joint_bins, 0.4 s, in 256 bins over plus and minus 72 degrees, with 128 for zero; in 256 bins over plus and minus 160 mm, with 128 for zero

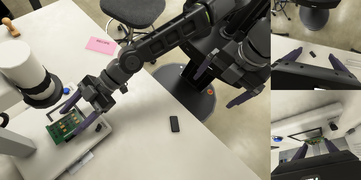R joints 126 -73 109 81 91 15 -47, 800 -93 78, 84 -5 -54, 7 100 0, 69. L joints -34 8 -14 99 -17 81 25, 442 135 186, 0 0 -100, 0 100 0, 110. Torso joints 496. Camera 792 118 602, -36 -27 -89, -73 67 9

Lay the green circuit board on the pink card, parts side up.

118 136 127 142 133 126 118 141 128 128 128 128 128 128 128 255 128
